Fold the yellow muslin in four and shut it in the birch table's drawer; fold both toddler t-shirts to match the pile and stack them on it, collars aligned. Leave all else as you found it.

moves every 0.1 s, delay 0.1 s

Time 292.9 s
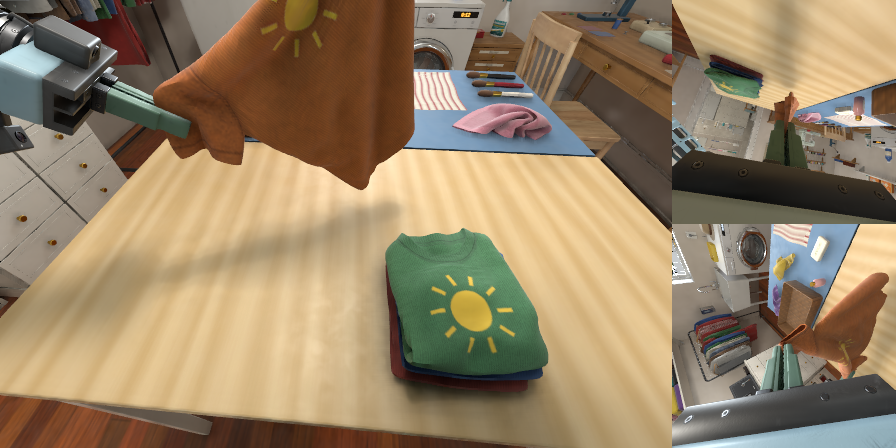C548 R514465348463562569529579446003e574488281 L456536327581557516480500598003e362528261

B489538509
B489537508
B489536508
B490534508
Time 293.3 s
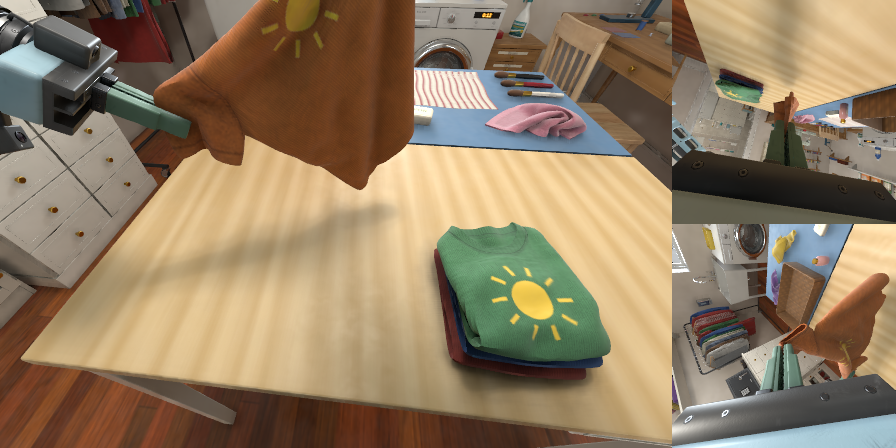C548 R514465348463562569529579446003e574489281 L456536327581557516480500598003e362528261

B491532508
B491530507
B492527506
B493524505
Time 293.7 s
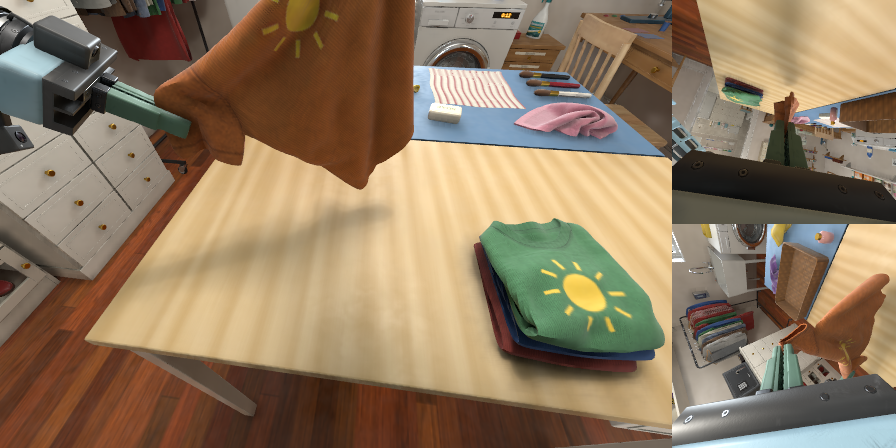C548 R514465348463562569529579446003e575489281 L456536327581557516480500598003e363528261

L501500500500500501500 B494521505
B494517504
B495514503
B497510502
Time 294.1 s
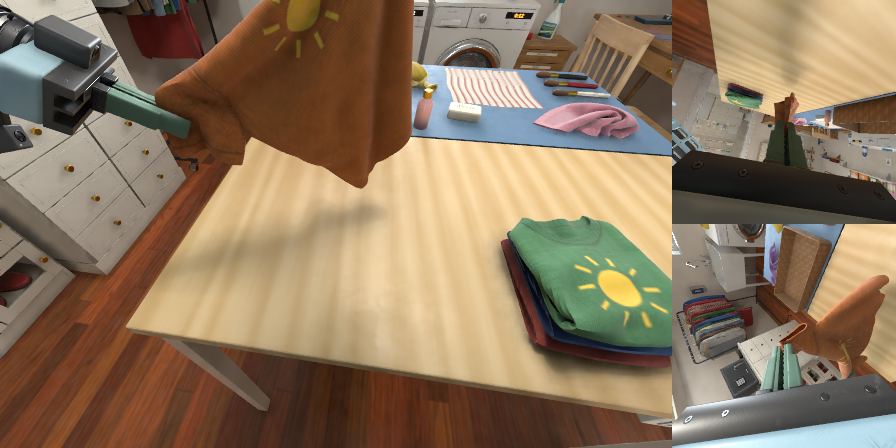C548 R514465348463562569529579446003e577488281 L456536327580557516481500598003e365528262

B499507502
hold
B500502501
B501504501
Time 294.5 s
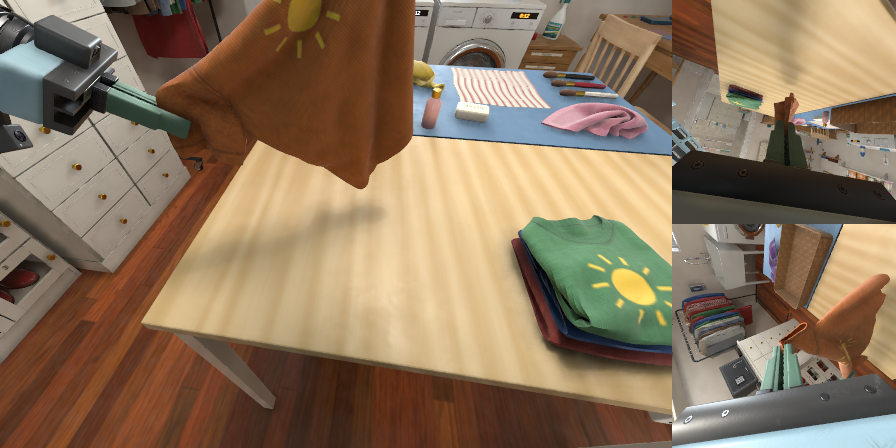C548 R514465348463562569529579446003e577489281 L456536327580557516481500598003e365528262

B502509503
B503513504
B503517506
B504520507
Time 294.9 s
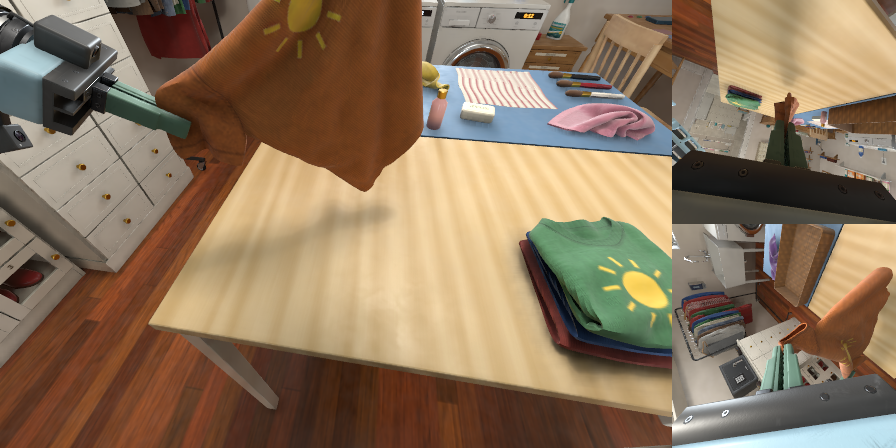C548 R514465348462562569529579446003e576489281 L456536327580558516480500598003e365528262

B505523508
B506526508
B506529509
B507532510
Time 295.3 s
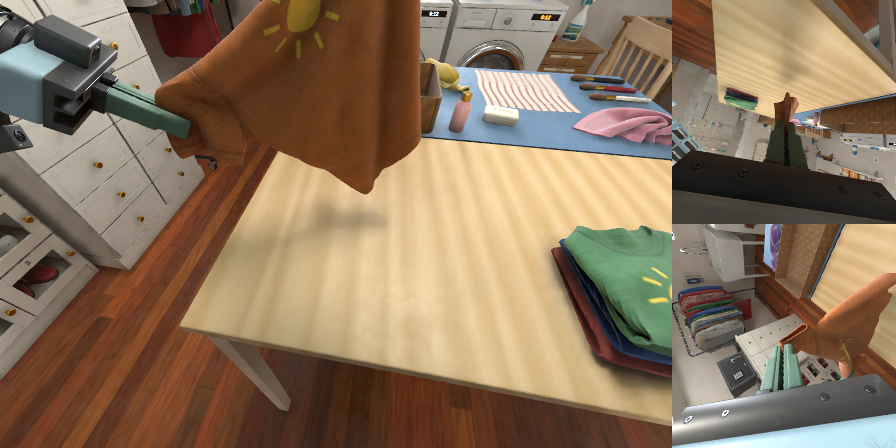C548 R514465348463562569529579446003e574489282 L456536327580558516480500598003e363528262

B507534511
B508535512
B508537513
B508538513
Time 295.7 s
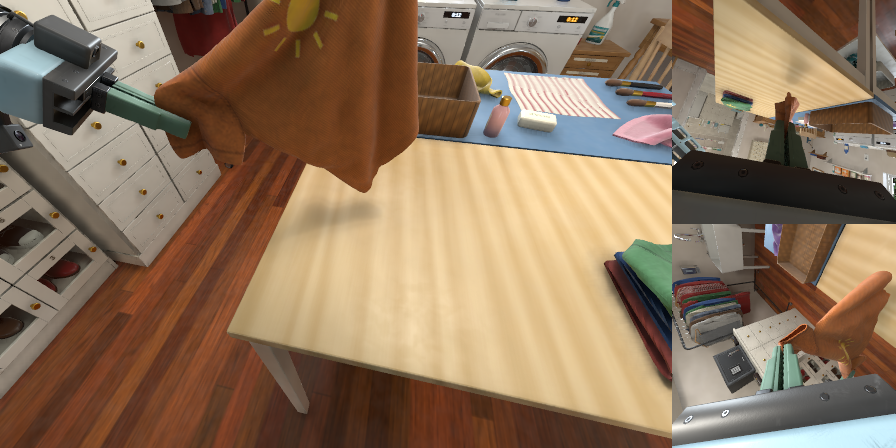C548 R514465348463562569529579446003e574489282 L456536327580558516480500598003e362528262

B508538513
B509539513
B509539513
B508538512
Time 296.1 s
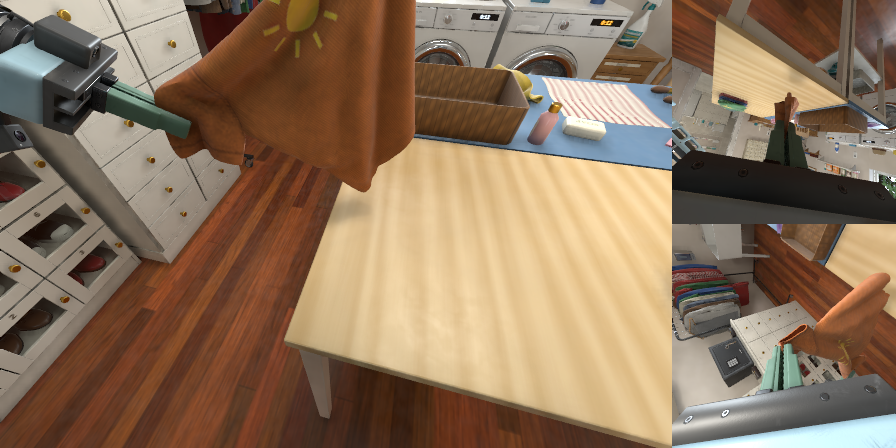C548 R514465348463562569529579446003e576489281 L456536327580558516480500598003e365528262

B508538512
B508537512
B508535512
B507532511
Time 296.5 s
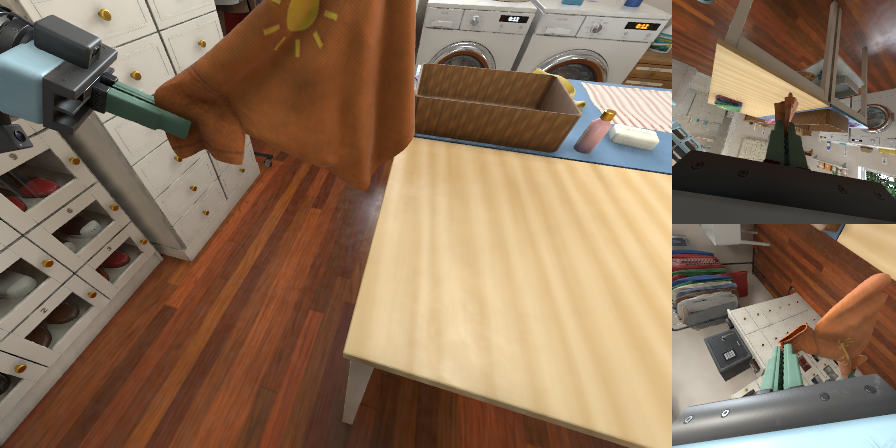C548 R514465348463562569529579446003e577489281 L456536327580558516480500598003e365528262

B506530510
B506528509
B506526509
B505522508
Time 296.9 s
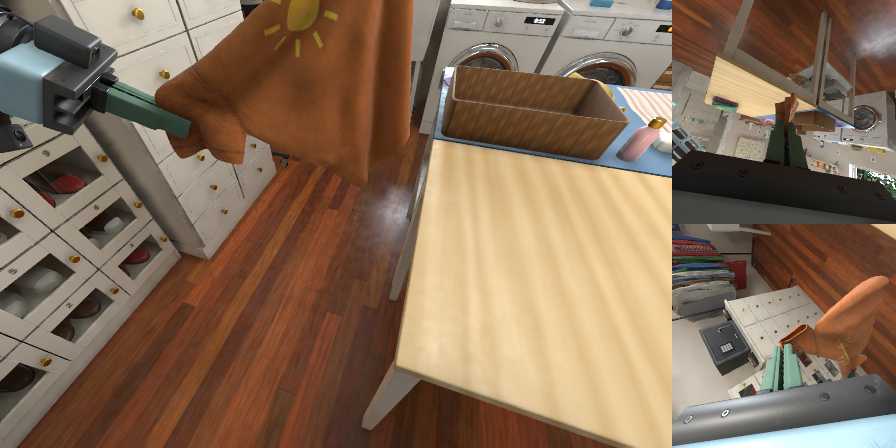C548 R514465348463562569529579446003e575489282 L456536327580557516480500598003e363528262

B504519506
B503515505
B503512504
B502508503
